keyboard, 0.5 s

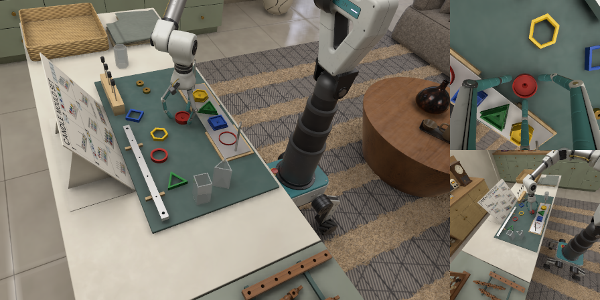R -71 854 958, 0 100 0, -64 0 77, 68, tips 0 -40 200, 35 20 200, -35 20 199. Base. Camera 1664, 7 73 68, 99 -10 0

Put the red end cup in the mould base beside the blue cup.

> x11 thumb 0 7 0 index -5 -3 0 middle 4 -2 0
